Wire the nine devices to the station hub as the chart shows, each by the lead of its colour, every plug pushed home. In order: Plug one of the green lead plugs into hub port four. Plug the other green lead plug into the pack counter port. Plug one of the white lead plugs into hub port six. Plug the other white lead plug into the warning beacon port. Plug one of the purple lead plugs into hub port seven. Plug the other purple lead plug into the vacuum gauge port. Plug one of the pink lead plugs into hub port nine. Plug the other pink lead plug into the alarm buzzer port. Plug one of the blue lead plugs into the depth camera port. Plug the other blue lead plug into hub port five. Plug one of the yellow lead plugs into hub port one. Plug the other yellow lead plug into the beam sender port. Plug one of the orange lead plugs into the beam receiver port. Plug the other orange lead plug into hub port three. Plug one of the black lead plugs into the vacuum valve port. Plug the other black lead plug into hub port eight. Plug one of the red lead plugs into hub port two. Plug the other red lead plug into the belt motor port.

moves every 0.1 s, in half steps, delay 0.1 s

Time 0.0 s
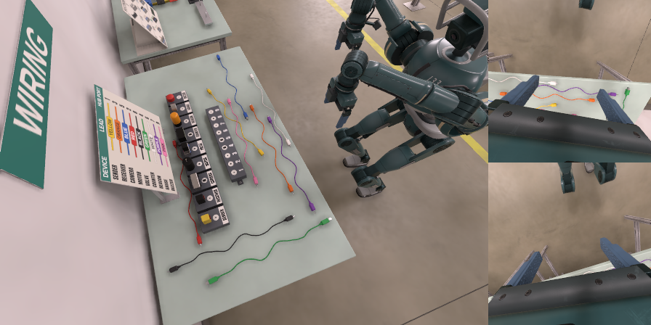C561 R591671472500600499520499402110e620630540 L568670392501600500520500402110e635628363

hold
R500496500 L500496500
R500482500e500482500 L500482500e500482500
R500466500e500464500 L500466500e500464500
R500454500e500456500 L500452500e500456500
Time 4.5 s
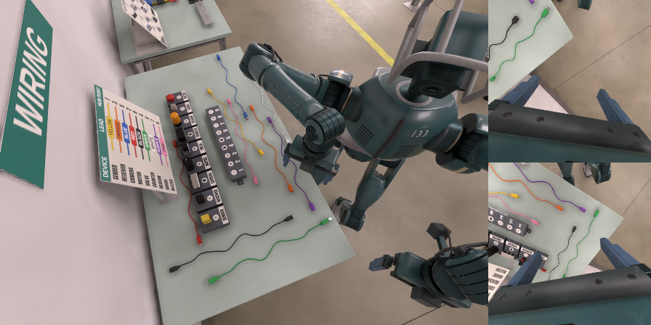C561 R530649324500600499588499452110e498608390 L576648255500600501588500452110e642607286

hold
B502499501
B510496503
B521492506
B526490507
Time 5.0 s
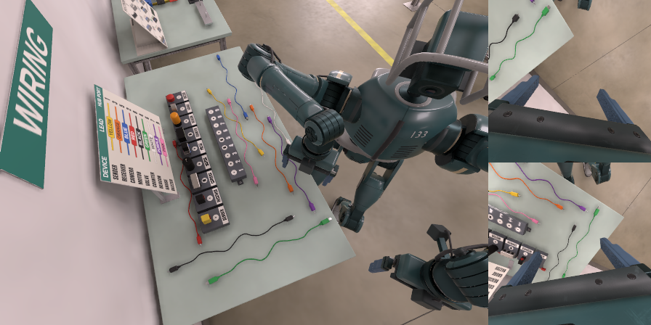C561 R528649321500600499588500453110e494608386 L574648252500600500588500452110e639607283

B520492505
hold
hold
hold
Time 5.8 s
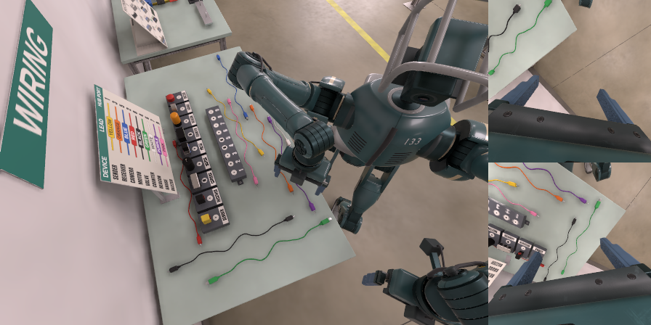C561 R524649317500600499589499453110e490608382 L570648248500600501588500453110e636607280

R492508494498502501500 L498508507498492501500
R483516486494504502493 L497516515496482501493
R475522477493506504500 L498522523493474504500
R470526473491508505490 L498526528491468505492
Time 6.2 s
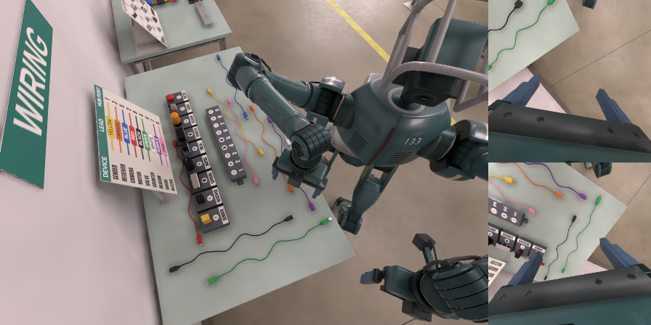C561 R520652314499600496587499451103e489609382 L570651250499600497593500464103e639605281

R467530470491510505500 L497530531490464503500
R466532469490510506496 L496530529491464502496
R464530470490510506500 L496530529491464502500e504480517
R467530470491508508495 L496530529490464501495
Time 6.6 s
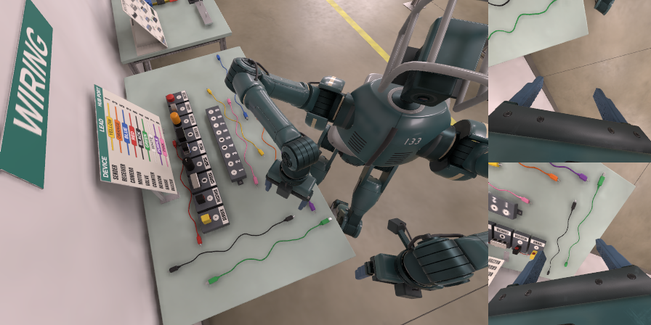C561 R513659307494599490583499445095e487613381 L569658257499599490600500491095e641602283

R467530470491508508500e498504494 L496530532490464501500
R467530470490510506496e499504496 L496530532490464501496
R466530469490510506500 L497530531489462499500
R467530470491508508495 L496530529490464498495
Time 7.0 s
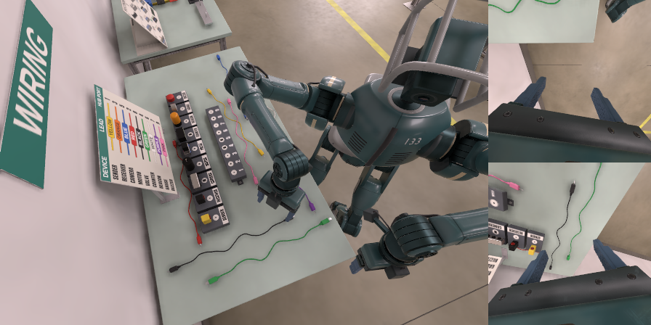C561 R504666300487598483579500438082e486614379 L568666265504598481597500522082e639598288

R467530470491508508500 L495530531490464498500
R466530469491510508496 L496532532492464496496
R466530469491510508500 L496532532492464496500
R467530470491508508495 L495532531492464496495
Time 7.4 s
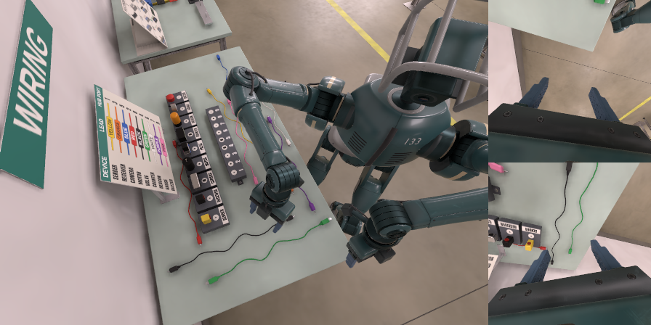C561 R497673293480595478574500433073e485617376 L567673272513596476588500548073e631596293

R467530470491508508500 L496530529492464496500e460502515
R467530470491510508496 L496530532492464494496e461508509
R467530470491510508500 L496532532492464494500e458510515
R467530470494508508496 L495532531492464494495
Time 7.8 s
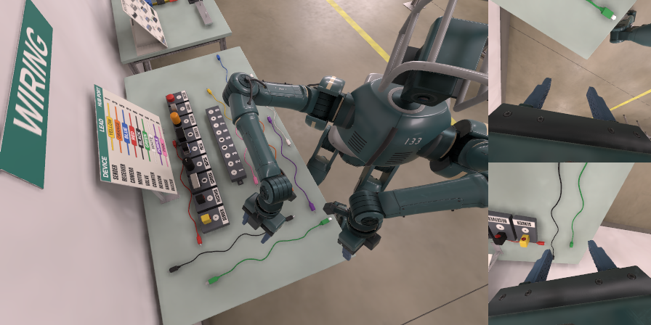C561 R490680286473593474569500428064e485619373 L566679278524594475571500570064e622597296

R466530469494508508500 L496530529494464492500e460522505
R466530469491510508495 L496532529495464494496e464534486
R469530469491510508500 L496532529495464494500e468540477
R467530470492508509496 L495530531495462491496e466540484
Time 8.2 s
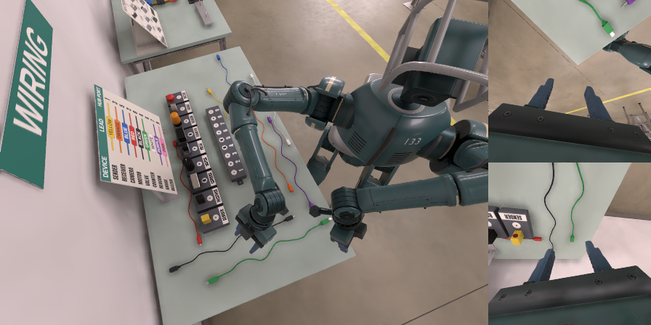C561 R482686279465589471564500423055e485622368 L565686285536591479549500587055e614603295

R467530470492508509500 L496530529495464491500e466542487
R466530469492510509495e499528474 L496532532497464490495e469546485
R467530467492510509500e500532472 L497532531498464491500e470546486
R469532469494508508496 L496532529498464491496e474548485
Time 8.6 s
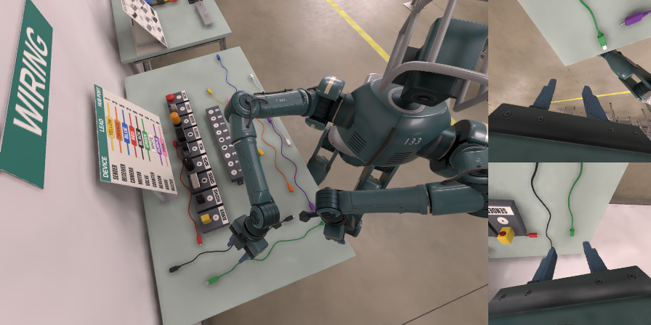C561 R475693273457585469558500419046e486627362 L565693291547588488524500597046e607613292

R467530470493508511500 L496532529498462491500e474544491
R467530470493510511495 L496532529499462490495e473538499
R467530470492510509500 L497530531499464490500e478544492
R466530469494508508496 L496532532501464489496e483548489
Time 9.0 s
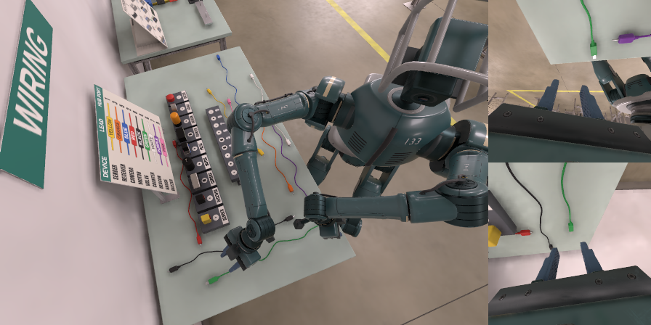C561 R468699267450581469553500415041e488632355 L564699297554584500499500600041e602622290

R467530467495508510500e510534468 L496530529502464490500e484542493
R469530469493508511496 L496530529502464490496
R470530471493508511500 L496530529502466490500e491540492
R468528472495508510497 L496530529504466492497e497546484
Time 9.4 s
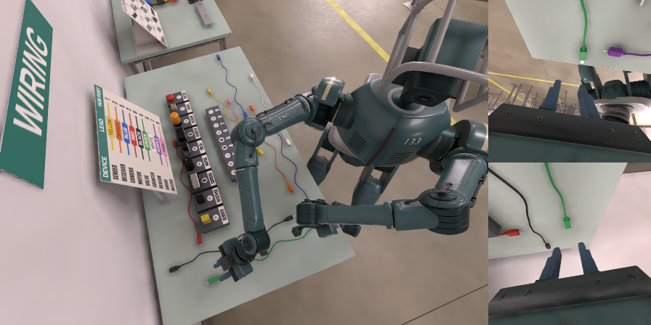C561 R460706260441575469547500411030e491639348 L563706305559579519469500595030e599631289

R474524475496508508500 L497526524503470495500e500538484
R480516480497506505500 L499518517503478495500
R489508491497502503500
L500504503500496500500
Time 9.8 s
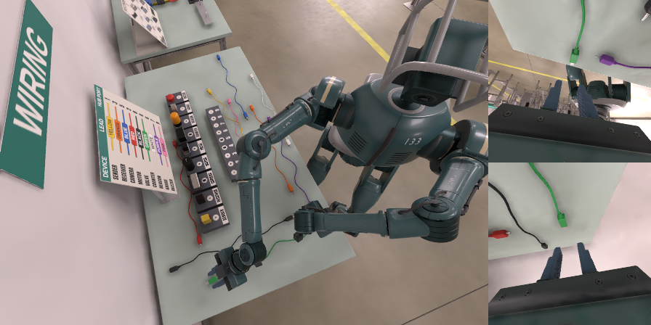C561 R456710256438572470543500410030e494644343 L562710308558577528457500590030e599637287

hold
L500500500500500500500
R500502500 L500502500
R497516500e497518500 L500518500
R496534501e497534500 L502538499e499530493
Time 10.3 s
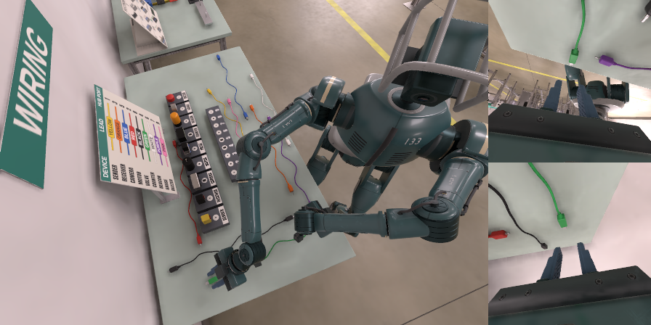C561 R456710256438572470544500410030e493645343 L562710308558577528456500590030e598638287

R491550502 L502554499e498548491
R490554501 L503560500e498548494
R494552502 L501554502e499546496
R497540503 L500542500e499544496
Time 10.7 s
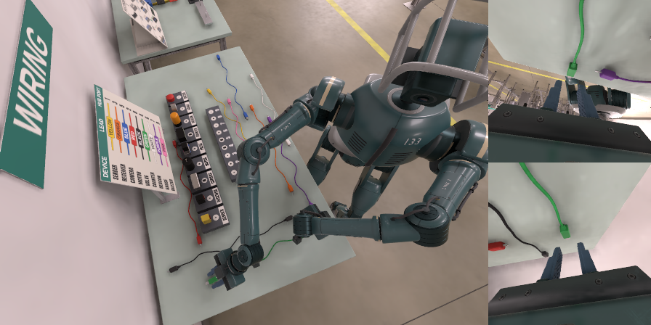C561 R454721257438572470543500410030e494653342 L563722308558577528456500590030e598648285

R500530500 L500530500
R500520500500502500500 L500520500
R500510500 L500510500
L500504500
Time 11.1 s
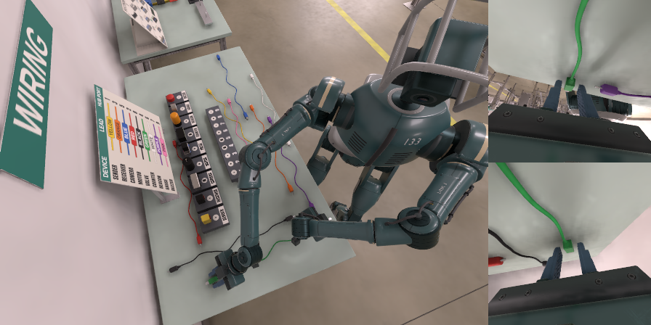C561 R454727257437572470543500410030e495656341 L563728308558577528456500590030e598653285

hold
R500500500500500500470 L500500500500500500470
hold
hold
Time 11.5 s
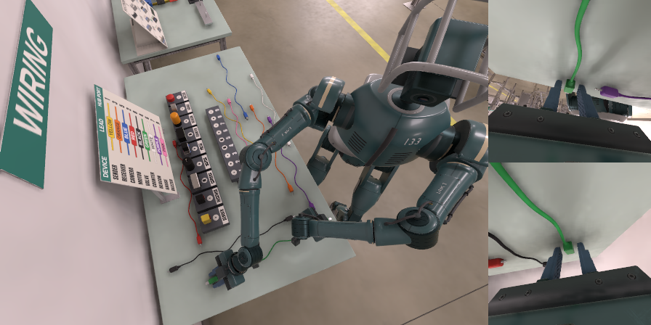C561 R454727257437572470543500410021e495656341 L563728308558577528456500590021e598653285

hold
hold
hold
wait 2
R501480502 L499480498498498501500
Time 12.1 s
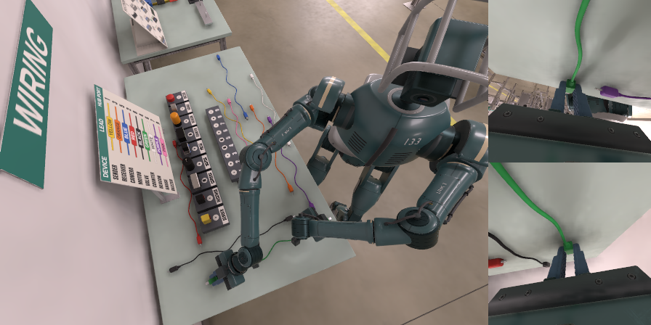C561 R454727257437572470543500410015e495656341 L563728308558577528456500590015e598653285

R503460500502504499500 L499462496
R508452504502512493500 L499456493498496507500
R515460506505520488500 L498460488495492512500
R521470506507526484500 L496470483492490515500
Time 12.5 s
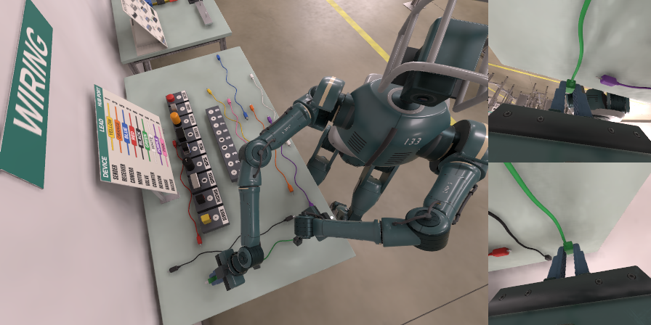C561 R456718258439576477535500406015e495651340 L562719306552580528453500588015e602645282

R524482506507530481500 L494482481490490516500
R525486508506530479500 L493486480490488519500
R523486509503530479500 L495486478490488519500
R523484509502532480500 L496486480489490517500
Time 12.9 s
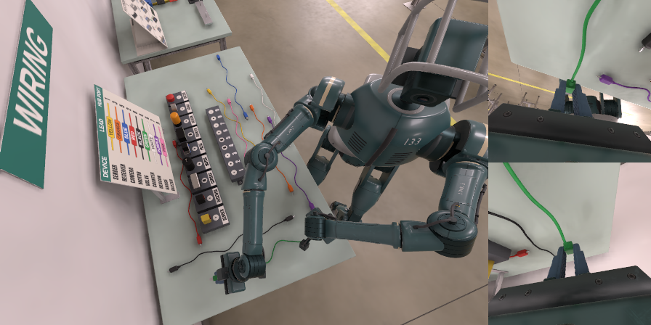C561 R461714259448585493513500401015e500651336 L561716302539589525446500584015e608639278

R525484508503532479500 L494484481489490517500
R525484508500532479500 L494484481489488517500
R523484509498532479500 L495486478489488517500
R522484510498530479500 L495486478487488516500
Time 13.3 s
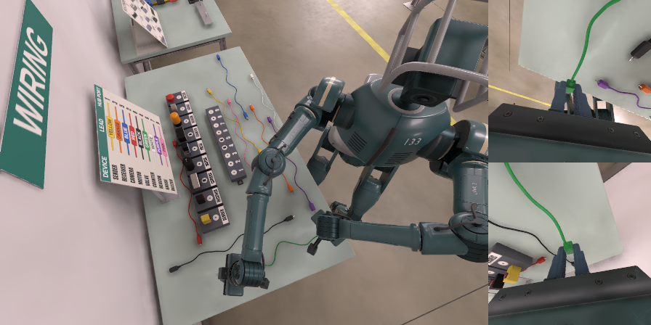C561 R467711261462593504489499401015e505651331 L560713297525595520439500579015e615633276

R523486509498530479500 L494486481486488517500
R523486509496530480500 L494486481486490517500
R523486509494530481500 L496486480486490514500
R523484509493532480500 L494486481486488514500
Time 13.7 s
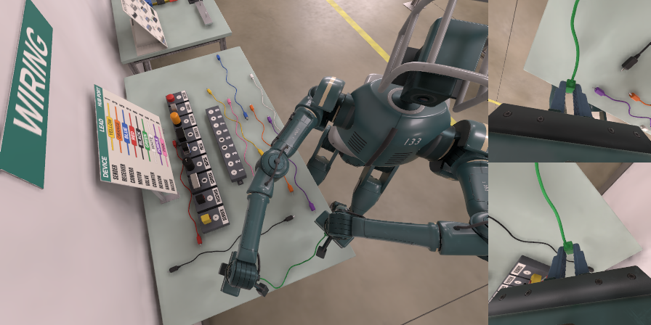C561 R472708263479597507467500406015e507651330 L559710293512599511433500574015e620627275

R523484509490532479500 L493486480484488516500
R525484511490532479500 L496486480484488516500
R525486511490530482500 L494486481484490516500
R525486511489530483500 L494484481484490516500
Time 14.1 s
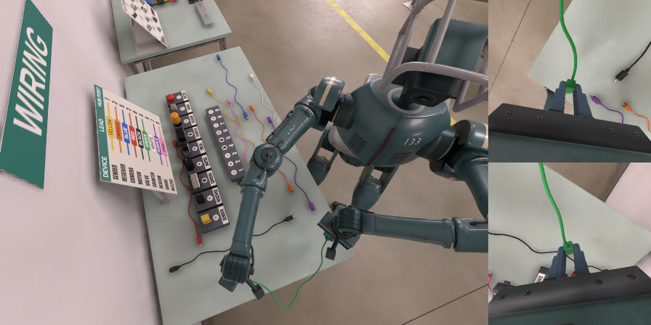C561 R477704265494600503445500416015e500648335 L558707289499600500426500568015e625621275

R525484511487532482500 L494486481485488513500
R525484511485532482500 L494486481485488513500
R523486509486530483500 L494486481483490514500
R525486511484530484500 L496486480482490513500e503466519
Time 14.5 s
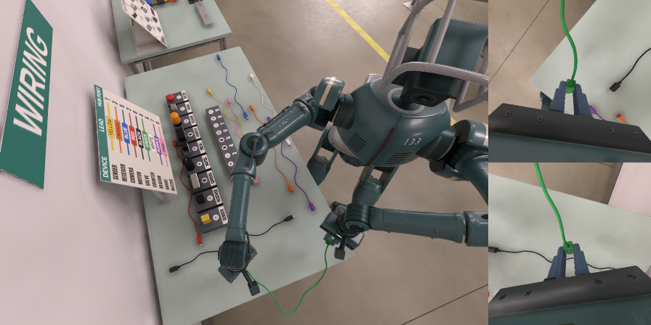C561 R483701267507600492427500432015e491647345 L557704285489599487421500561015e627615278

R526486509483530486500 L496486480483488511500
R525486511483532486500 L494486481483488511500
R525486511483532486500 L494488481483490511500
R525484511480530488500 L494486481481490511500
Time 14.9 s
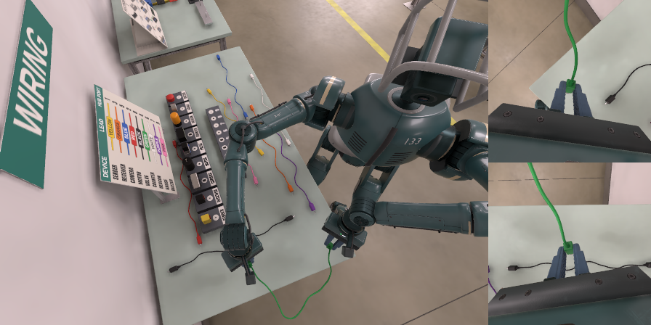C561 R488698269513596477413500451015e484647357 L556701280483595473416500554015e627609282

R525484511481530490500 L494486481481488511500
R525484511481530490500 L493486482481488511500
R526486509481530493500 L494486481482488510500
R526486509479532494500 L494486481482490510500
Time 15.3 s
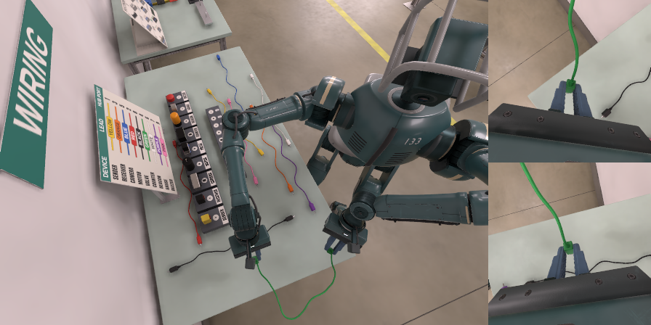C561 R494694272510590458403499475015e479647368 L554697276478587456411500545015e625605286

R526486509479532494500 L494486481479490510500
R525486511478530495500 L494488481479488510500
R525486511479530497500 L494486481481488508500e478488527
R526486509480530498500 L494486481481488508500e478490527
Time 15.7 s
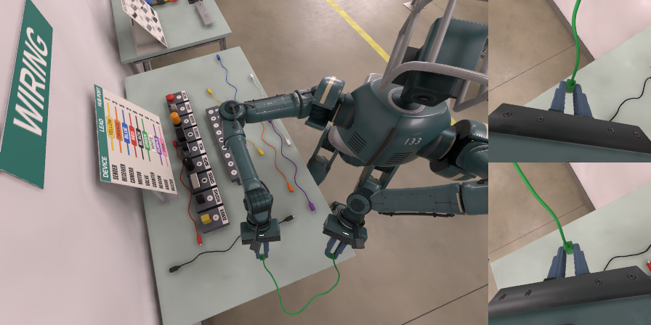C561 R499691274502583444400500496015e476646376 L553695272477579444408500539015e621602292

R526486509479530500500e497492515 L494486481481490508500e478494524
R525486511480532501500 L494486481480490507500e477498519
R523486509481530503500 L494488481481490506500e480506507
R521488506483524501500 L494490484484490506500e486512496
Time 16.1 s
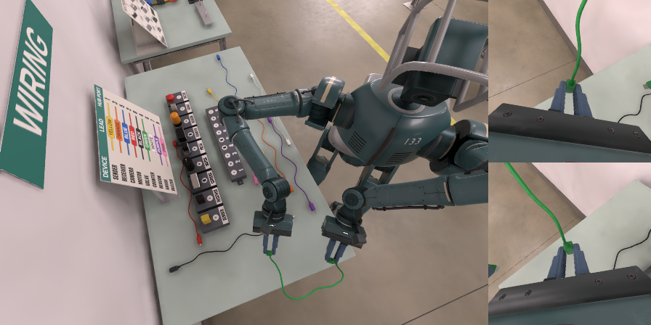C561 R504688276487573433402499519015e476645378 L552692268478569431405500531015e616601295

R515492506487518500500 L495492488488492505500e490512495
R508496504493512501500 Le495506497
hold
L500500500498500501500
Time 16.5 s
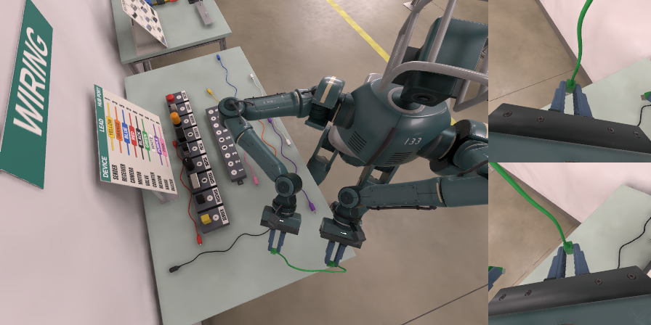C561 R507687276480568430404500528015e476646377 L552691266479565427404500528015e615603294

hold
hold
hold
B499499495
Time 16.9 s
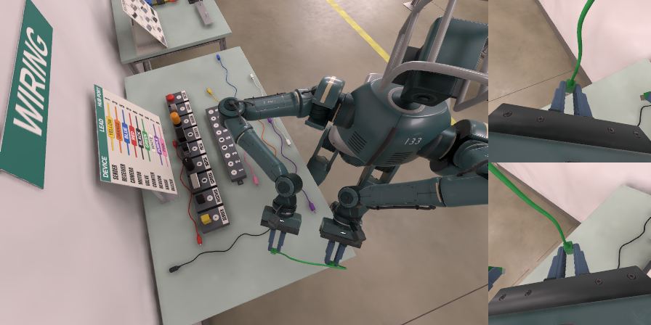C561 R506687276480568430404500528015e476646377 L551691266479564426404500528015e615603294

B498497486
B498495475
B497494465
L500500500 B495492456
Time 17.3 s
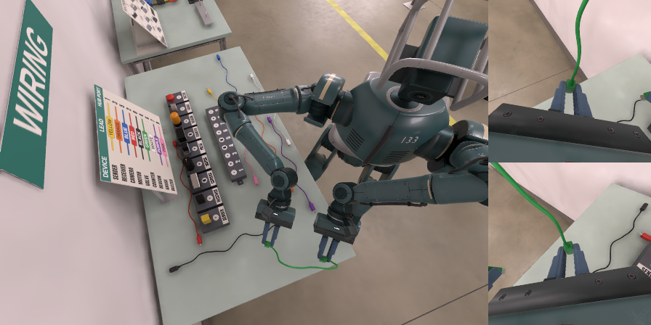C561 R497687287474569432407500536015e475646388 L541691273472564428407500536015e608603296

B494490449
B494489441
B493488435
B492487429
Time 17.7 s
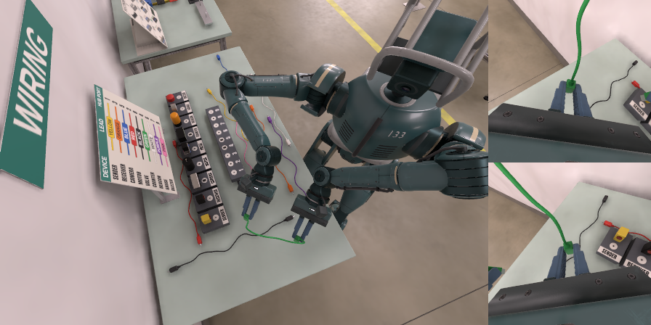C561 R479687315462569438415500552015e476646415 L520691293460564435415500552015e591603302

B492486424
B492486423
B491486421
B491485420
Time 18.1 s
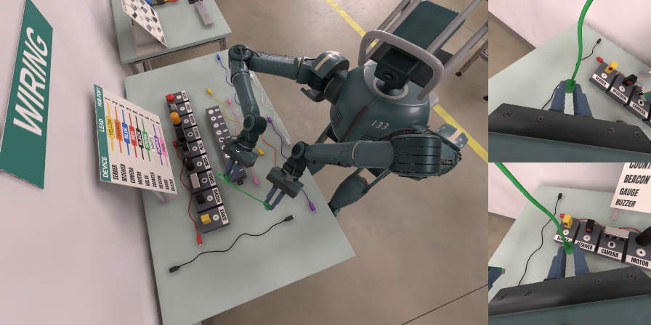C561 R464687353448568449430500571015e485646452 L499691322445564446430500571015e570603314

B491485421
B491486423
B492487427
B493488433
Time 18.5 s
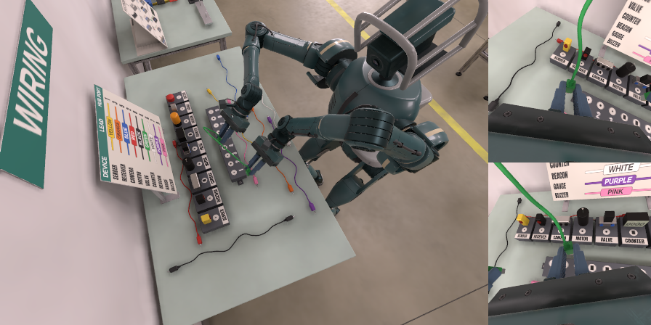C561 R459687389439568460445501584015e503646485 L487691352436564458445500584015e553603331

B493489438
B494490445
R500498500 B495491453
B496493463
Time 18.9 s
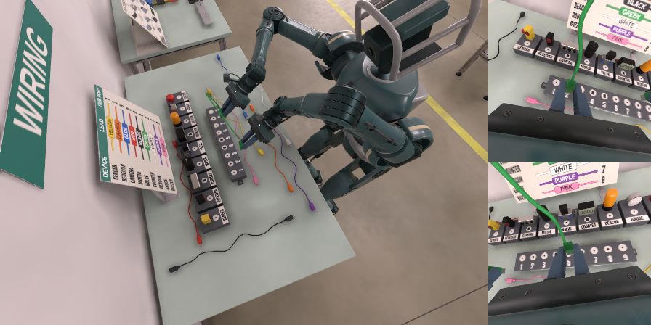C561 R461687418433568471460501592015e520646505 L482691377429564470460500592015e543603346

B497495472
B499496482
B500498491
hold
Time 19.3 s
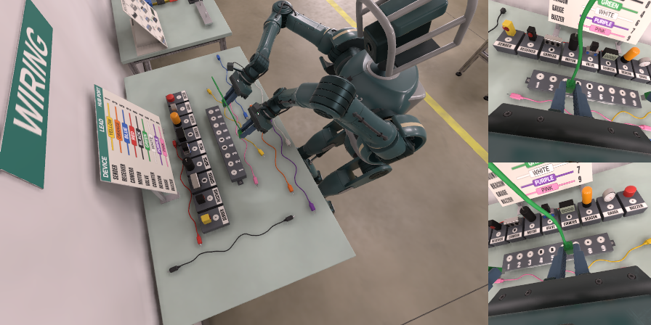C561 R462687429431568475466500594015e526646512 L480691386428564474466500594015e540603351

hold
hold
hold
hold
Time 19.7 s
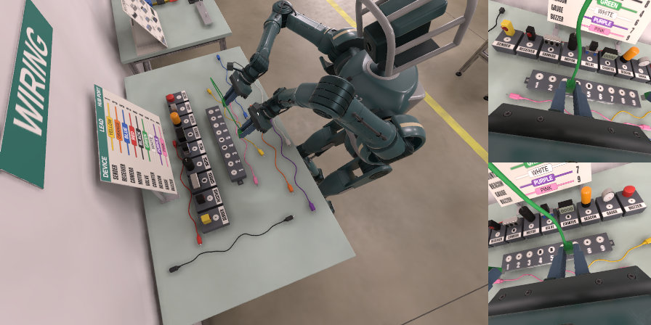C561 R462687429431568475466500594015e526646512 L480691386428564474466500594015e540603351

hold
hold
hold
R497500500
R479500494 L494502500e493508495
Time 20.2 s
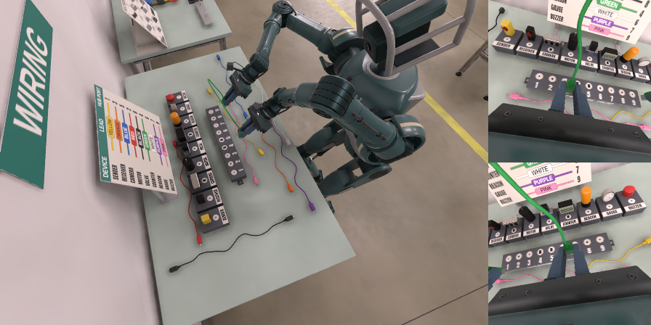C561 R462687429431568475466500594015e526646512 L480691386428564474466500594015e540603351

R456502485 L487504498e487514488
R432504479 L479506497e483520486
R417504473 L475508498e483522489
R410506471500498503500 L472512498e485522497
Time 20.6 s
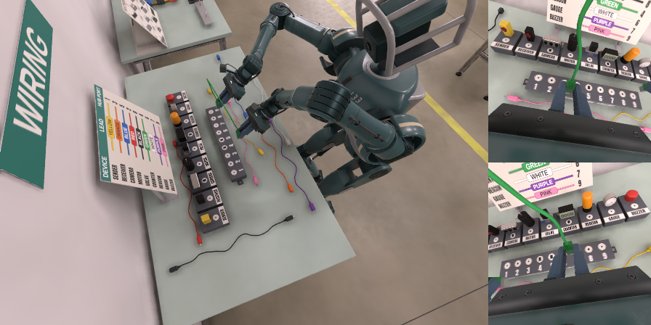C561 R451687426432569475466500594015e520645504 L477692386428564474466500594015e537607349

R410512471 L469514500498498501500e484524503
R414524473500500503500 L467520510e476536502
R419538472 L463528515e469550497
R424552472 L458538515e464564491
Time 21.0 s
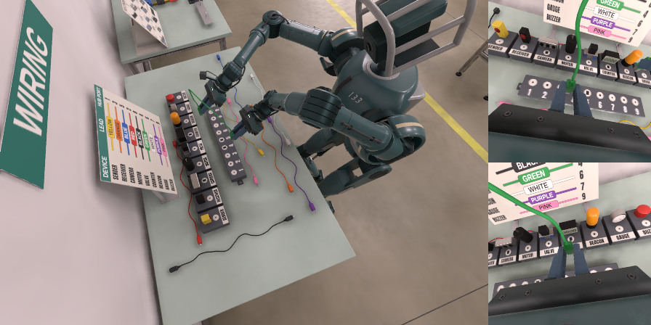C561 R432691419431568475466500594015e513649491 L470696387428564473465501594015e532615349

R435558476 L458542512e468566496
R452554483 L465538506501500502500e475558492
R468542487 L474532501e483548489
R484522493 L485518497e489530491
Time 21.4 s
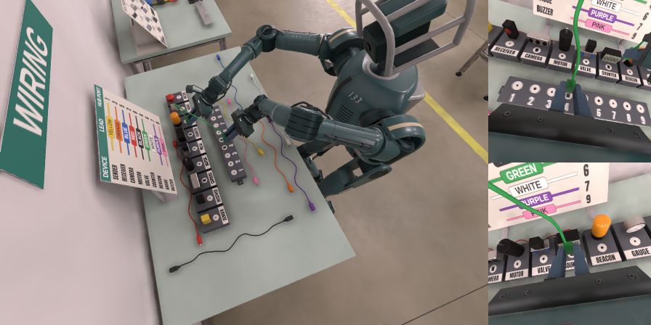C561 R419703415431568475466500594015e509655480 L462704389428564473465500594015e526628347

R495508497 Le498508494
hold
hold
hold
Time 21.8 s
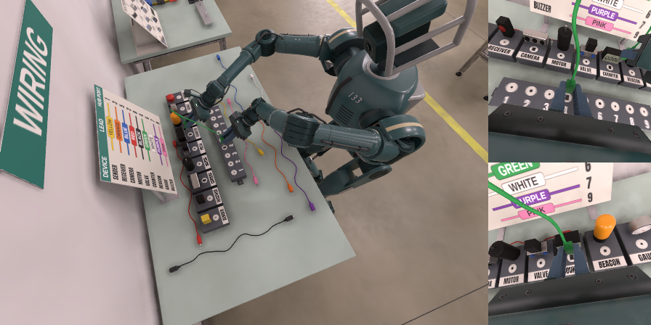C561 R418705414431568475466500594015e509656479 L461706389427564473466500594015e526629347

hold
hold
hold
hold
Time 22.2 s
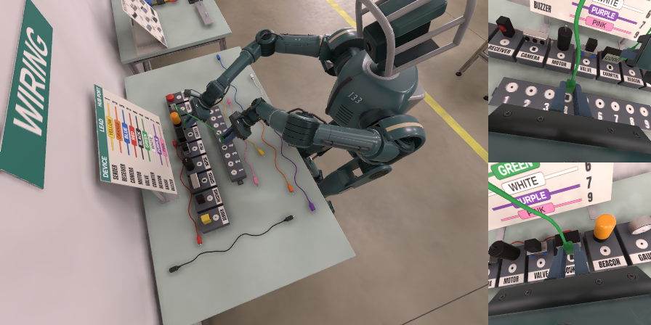C561 R418705414431568475466500594015e509656479 L461706388428564473465500594015e526629347

hold
R502510499 L500510503
R503522497502502499500 L500522506499500498500
R503532495 L501532507
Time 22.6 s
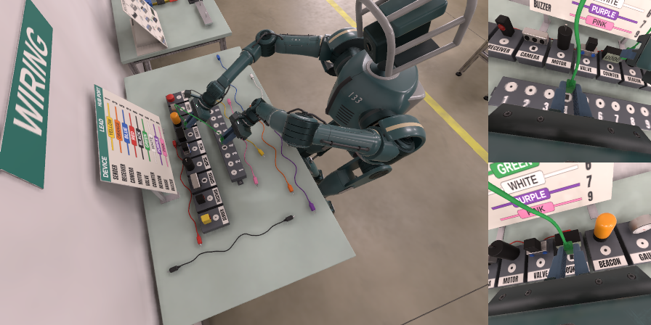C561 R418707414431568475466500594015e509657479 L461708389428564473465500594015e525631348

R502532493502502499500 L501534507499500498500e491532508
R502526496 L501528507e491532502
R502522499 L501520504e493528498
R500518500 L501516502500500500500e496520498
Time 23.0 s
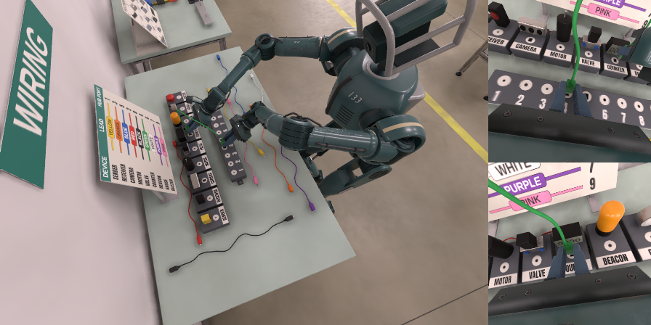C561 R418713413431569477467499594015e508660477 L461714390428564473465501594015e524637348

R500516500 L499516498
R500516500 L499516498
R501520502 L500518500
R500526500500500497500 L500524500
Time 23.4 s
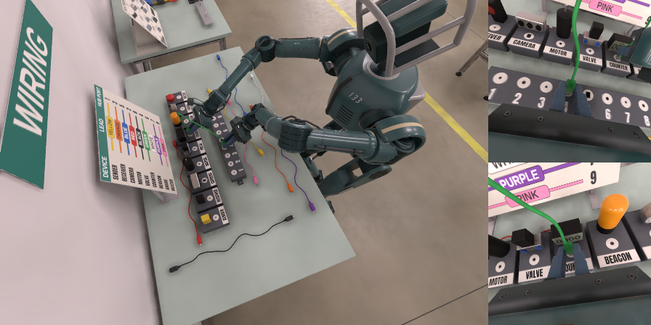C561 R419716413431568476467499594015e508661477 L461717390428564472465501594015e523639349

R500530500 L500528500
R500530500 L500528500
R500532500 L500530500
R500532500
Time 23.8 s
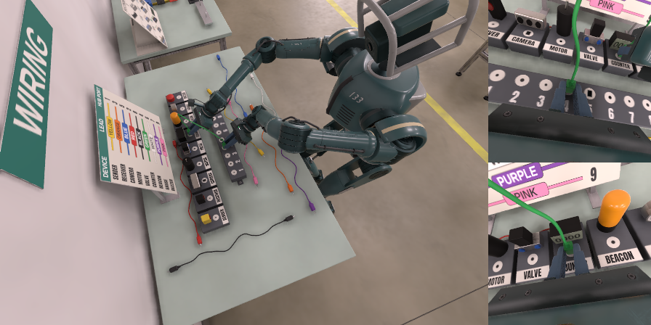C561 R419718413430568476467499594015e508663476 L461719390427562472465501594015e523641349

L500522500
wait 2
R500514500 L500514500
R500506500 L500506500
R500502500 L500502500
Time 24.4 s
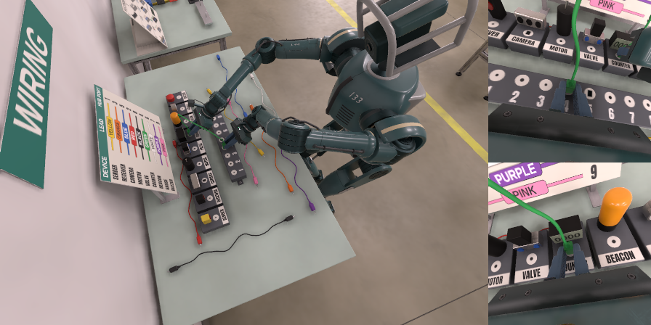C561 R418718413431568476467499594015e508663476 L461719390428563472465501594015e523641349

R500502500500500497515 L500502500500500497515
L500502500500500497500
hold
R500498500
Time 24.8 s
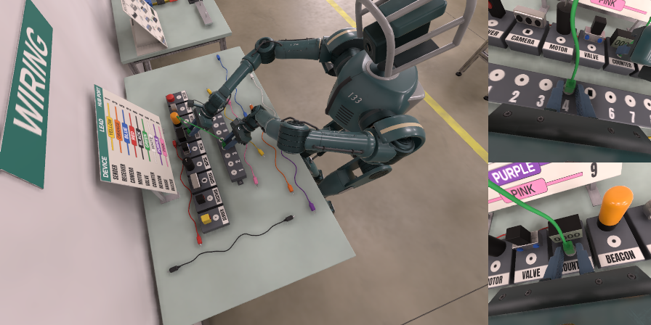C561 R418718413432569476467500594030e508662476 L461719390429564472465502594030e523641349

R504494502 L503496500
R516482507 L517484504
R533466514 L535468510
R551446520e511464553 L552454509
